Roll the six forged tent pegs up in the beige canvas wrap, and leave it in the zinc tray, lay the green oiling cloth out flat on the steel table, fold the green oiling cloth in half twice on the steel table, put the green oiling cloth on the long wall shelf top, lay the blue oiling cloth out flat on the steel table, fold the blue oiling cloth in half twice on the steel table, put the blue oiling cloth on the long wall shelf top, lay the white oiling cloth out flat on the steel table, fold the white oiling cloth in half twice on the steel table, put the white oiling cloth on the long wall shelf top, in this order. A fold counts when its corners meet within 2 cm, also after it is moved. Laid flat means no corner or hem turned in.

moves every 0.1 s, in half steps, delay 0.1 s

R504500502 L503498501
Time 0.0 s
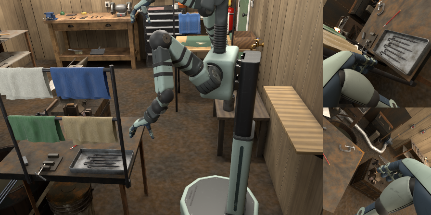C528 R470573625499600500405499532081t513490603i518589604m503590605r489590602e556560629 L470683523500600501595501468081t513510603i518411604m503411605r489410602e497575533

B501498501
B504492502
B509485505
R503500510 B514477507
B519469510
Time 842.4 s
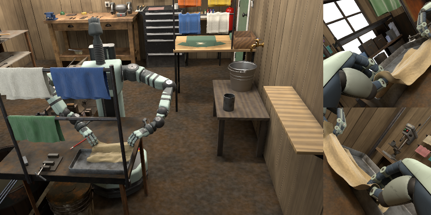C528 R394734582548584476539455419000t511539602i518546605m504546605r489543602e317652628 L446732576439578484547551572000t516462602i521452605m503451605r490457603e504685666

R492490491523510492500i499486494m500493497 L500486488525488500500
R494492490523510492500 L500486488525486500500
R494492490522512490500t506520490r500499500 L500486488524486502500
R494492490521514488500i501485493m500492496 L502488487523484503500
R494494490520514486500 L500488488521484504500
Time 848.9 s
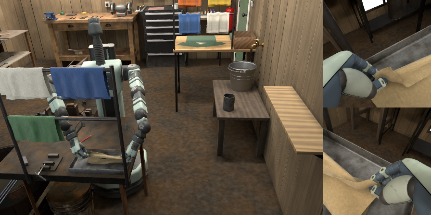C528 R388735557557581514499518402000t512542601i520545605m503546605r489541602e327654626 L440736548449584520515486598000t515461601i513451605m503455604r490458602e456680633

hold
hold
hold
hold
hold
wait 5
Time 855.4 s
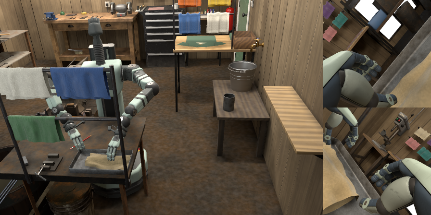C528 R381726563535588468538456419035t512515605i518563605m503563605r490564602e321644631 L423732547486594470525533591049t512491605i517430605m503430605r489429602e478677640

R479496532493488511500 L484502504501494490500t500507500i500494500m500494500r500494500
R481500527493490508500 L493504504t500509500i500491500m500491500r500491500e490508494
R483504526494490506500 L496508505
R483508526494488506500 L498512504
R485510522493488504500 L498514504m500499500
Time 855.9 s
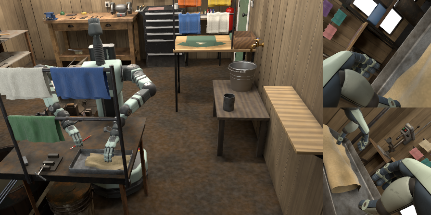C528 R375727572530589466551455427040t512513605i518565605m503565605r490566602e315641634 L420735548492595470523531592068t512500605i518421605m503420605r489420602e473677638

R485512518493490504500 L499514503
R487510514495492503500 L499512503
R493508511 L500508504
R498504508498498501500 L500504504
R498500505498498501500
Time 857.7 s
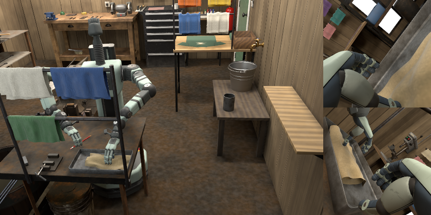C528 R372730575530588464556453432040t512513605i518565605m503565605r490566602e313643634 L420738548492595470523531592069t513501605i518420605m503420605r489420602e473679638

L500506504
hold
L501506502
hold
hold
L502506503
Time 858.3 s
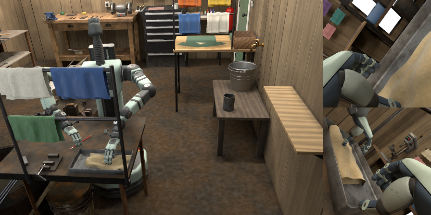C528 R372730575530588464556453432040t512513605i518565605m503565605r490566602e313643634 L420738548492595470523531592069t513501604i518420605m503420605r489420602e473679638

L501506506
L502506508499500498500
L502504512
L502504515
L503502517
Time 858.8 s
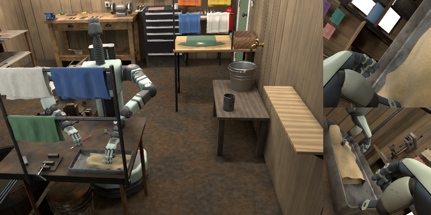C528 R372730575530588464556453432040t512513605i518565605m503565605r490566602e313643634 L420739550493595470523530592068t512501605i518420605m503420605r489420602e475679639

L501500518
L503498517
L503498517
L500498516
L501498513
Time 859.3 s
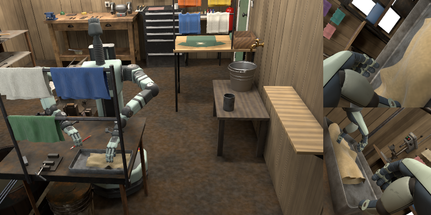C528 R372730575530588464556453432040t512513605i518565605m503565605r490566602e313643634 L421739554493595470523531592068t512501605i518420605m503420605r489420602e477679640

L502498512
L501500511
L499500507
hold
hold
R501496497501502502500t501499500i500501500m500501500r500501500 L501496502
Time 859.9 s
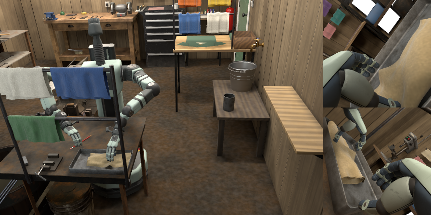C528 R372730575530588464556453432040t512513605i518565605m503565605r490566602e313643634 L421739556493595470523531592068t512501605i518420605m503420605r489420602e479679641

R502494492504506502500 L501494502
R508492482506510503500t500496500i500504500m500504500r500504500 L500488500
R511492475507516505500t500499500i500501500m500501500r500501500e526488497 L499486498503500501500t500501500m500499500r500499500
R515490466508520507500t500496500i500504500m500504500r500504500 L500482496504500500500e493496495
R519490460511524507500t500499500i500501500m500501500r500501500 L502482495t500502500i500499500m500499500r500499500e495498496
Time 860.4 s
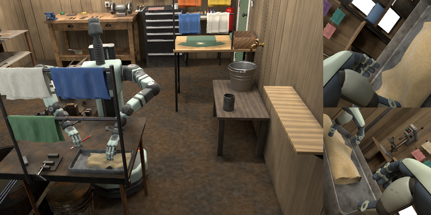C528 R374728570524591466551458425045t513511605i518568605m503568605r490568602e316640634 L421737556493596471523530593069t512501605i518420605m503420605r489419602e479677641

R523490459512526509500t500495500i500504500m500504500r500504500 L503484494503500498500t500501500
R527492462512526509500t500498500i500501500m500501500r500501500 L506482490506502499500t500501500i500498500m500498500r500498500
R529496463513526507500t500496500i500504500m500504500r500504500 L509482488508502498500t500502500i500498500
R531500462512526505500t500498500i500502500m500502500r500502500 L512482484508502498500
R534500462512526505500t500495500i500505500m500505500r500505500 L517484481508502498500t500502500i500498500m500498500r500498500
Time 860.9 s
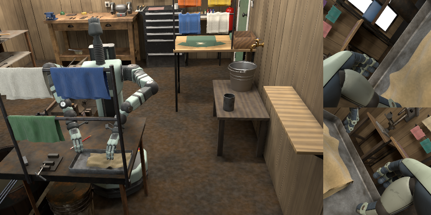C528 R381727558510596474532472410054t512506605i518573605m503573605r489573602e334638632 L423733552494597477525524594074t512504604i518418605m503418605r489417602e476674639

R536500466514526504500t500498500i500502500m500502500r500502500 L521484481508504498500
R534500471512524505500t500495500i500504500m500505500r500504500 L522486483506504499500t500502500i500498500m500497500r500497500
R528502477509520504500t500497500m500503500 L521490484504502500500m500498500
R520502486506514503500t500495500i500505500m500505500r500505500 L514492488503500498500i500499500
R512500493503508501500t500493500i500508500m500507500r500508500 L508494493
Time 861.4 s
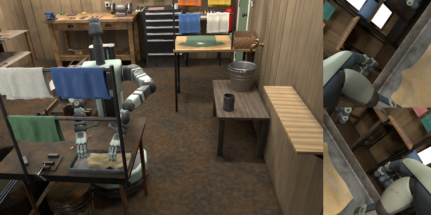C528 R389728551503598482514482403066t512500605i518578606m503578605r489579602e349644630 L428730547495598483527518595080t512507604i518415605m503415605r489414602e473671638

R503500498t500493500i500507500m500507500r500508500
R500500500500500500500r500505500
hold
Rt500499500
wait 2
R497498502
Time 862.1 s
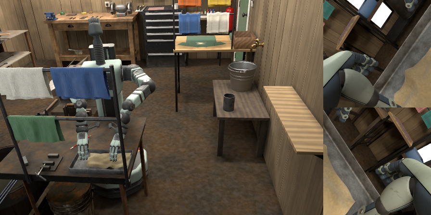C528 R390728550502599483513483402080t512493604i518585606m503585605r489586602e350645630 L429730547495598483527518595080t512507604i518415605m503415605r489414602e472671638

hold
R497498502
hold
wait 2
Rt504502501i500503499m500501500
Rt528519501i501511496m500508499r500503499
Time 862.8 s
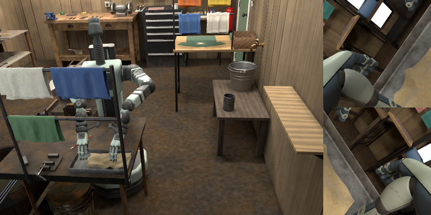C528 R389728550502599483513483402080t513494605i518586605m503585605r489586602e350645630 L429730547495598483527518595080t512507604i518415605m503415605r489414602e472671638

Rt547544490i503524487m500520496r499512497 L497498502
Rt543565473i504529480m500532488r498523490
Rt513571461m501529486r497527484
Rt489553468m501521486r497522484
Rm500511491r498511491
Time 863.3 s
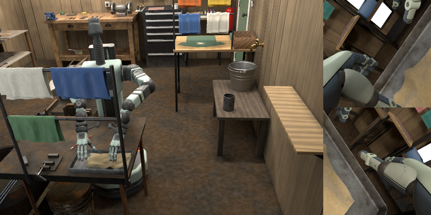C528 R389728550502599483513483402038t565568574i522615588m503620593r487613590e350645630 L428730547495598483527518595080t512507604i518415605m503415605r489414602e472671637

Rt490510495
Ri499488507m500493505r500497503
Rt502498501i498468509m500472514r501483511
Rt502497502i498458503m501454509r503462511
Rt503496502i499468495m501458500r503455502
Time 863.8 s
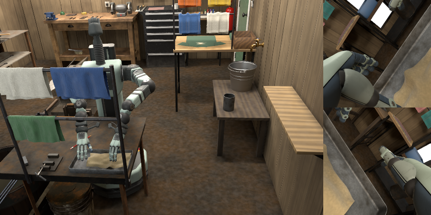C528 R389728550502599483513483402004t551584565i520592596m504608599r486608593e350645630 L428730547495598483527518595080t512507604i518415605m503415605r489414602e472671637

Rt502497502m500475495r502466493
Ri500494496m500490497
Ri500497497m500495497r500495497
L499498503
Lt505498501i500498499m500499500
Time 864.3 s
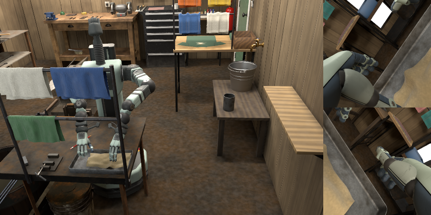C528 R389728550502599483513483402000t554580567i520568588m504572594r489566589e350645630 L428730547495598483527518595080t512507604i518415605m503415605r489414602e472671637

Lt528481501i501492497m500492499r500497499
Lt547456490i503477488m500483497r499489497
Lt543436473i504472483m500465487r497475489
Lt513429461i503476482m500469485r497474486
Lt489447468m501478485r497478484
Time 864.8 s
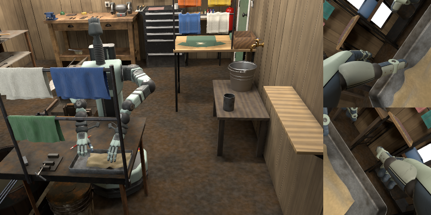C528 R389728550502599483513483402000t554580567i520567588m504571593r489566589e350645630 L428730547495598483527518595048t567443581i521386588m503381595r487391593e472671637

Li501495494m501490491
Lt491491495i500500499m500496496
Lt496498500i499514509m500507505r500501501
Lt501501501i498533510m500529514r501517511
Lt501502502i498542503m500547509r503538512
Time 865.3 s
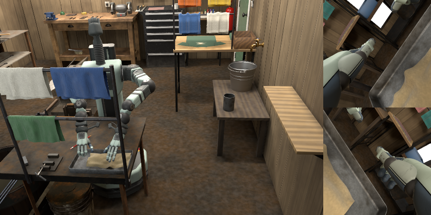C528 R389728550502599483513483402000t554580567i520567588m504571593r489566589e350645630 L428730547495598483527518595019t550416565i521391592m504377592r485381585e472671637

Lt502503502i499532495m500543500r503546503
Lt502502501m500525495r502535494
Lt502502501i500507496
Lm500505497
Lt501501500
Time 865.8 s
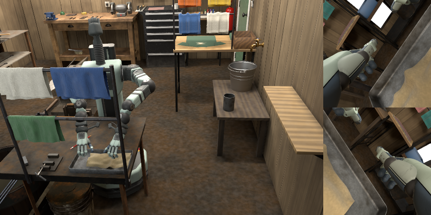C528 R389728550502599483513483402000t554580567i520567588m504571593r489566589e350645630 L428730547495598483527518595000t553419567i520432588m504427595r489434589e472671637

L499500503
R498500501
R498504501497500499500 L497504502498502501500
R498510501496498500500 L494510501497502502500
R498514501495498498500 L491514500496502500500
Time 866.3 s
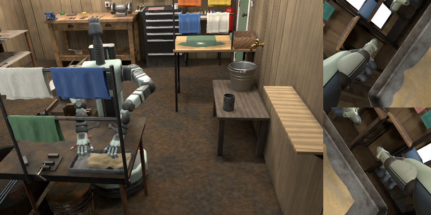C528 R389729550502598481514481403000t554580567i520567588m504571593r489566589e350646629 L428731547494598482528519594000t554419567i520432588m504429593r489434589e472672638

R498518501495498498500 L491516500494502501500
R497520502493498499500 L489518501492502502500
R497518502493498499500 L492518502492502502500
R498518501492498498500 L492516502492502502500
R497520502492498498500 L495518503494502501500
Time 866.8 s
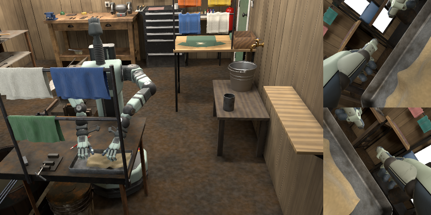C528 R389735549504597475515475404000t554580567i520567588m504571593r489566589e349649628 L426736546492597476529525592000t554420567i520432588m504429593r489434589e474676638

R497520502493496499500 L495518503494502501500
R498518501493496499500 L495518503492502502500
R499518503494498497500 L497518502492504502500e506528506
R498518504494498497500 L498516504493504504500
R498518504495498498500 L498518504
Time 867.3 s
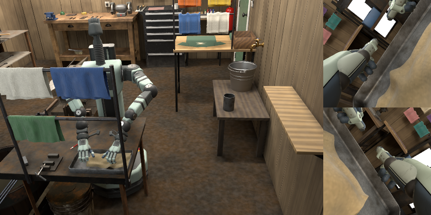C528 R389739549506595470517469406000t554580567i520567588m504571593r489566589e349652627 L425741546490595471531531590000t554420567i520432588m504429593r489434589e475680639

R499518503 L498518504497500499500
R500520504 L498520505
R498518505 L499518507
R499518507 L499516507
R499518507 L499516507
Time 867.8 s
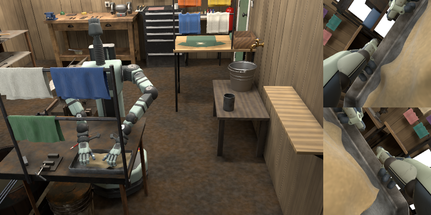C528 R389745550506595468518468407000t554580567i520567588m504571593r489566589e349656626 L425746547490595469531533589000t554420567i520432588m504429593r489434589e475684640

R499518507 L500516509
R499516507 L500516509
R499514507 L500514512
R500510509 L501508513
R500506512 L500504516
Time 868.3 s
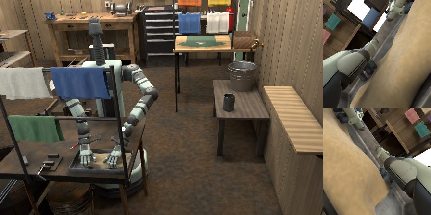C528 R389750551506595468518468407000t554580567i520567588m504571593r489566589e350659625 L425750549490595469531532589000t554420567i520432588m504429593r489434589e476686640

R499502514 L500502521
R500500516 L501502522
R500498516 L501502522
R500498516 L501502522
R500498516 L501502522
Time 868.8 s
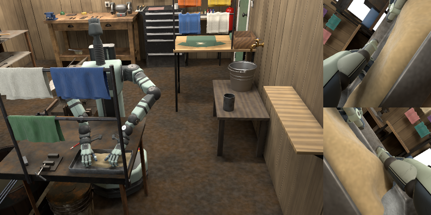C528 R390750555506595468518468407000t554580567i520567588m504571593r489566589e350659626 L425751554490594469531533589000t554420567i520432588m504429593r489434589e480686642

R499500514 L502500520
R501500513 L501500518
R501498511 L502502515m501502501
R500498509 L500502512
Ri499500501
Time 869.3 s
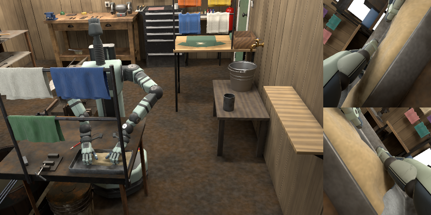C528 R390750558506595468518468407000t554580567i520568588m504571593r489566589e350657626 L426751558490594469531533589000t554420567i520432588m504428593r489434589e483685644

Lm500503501
L499502503
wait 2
R499500503i501500500 Lm500503500
R501500506
R501498511
R502498512i500499499 L498502501m499503500
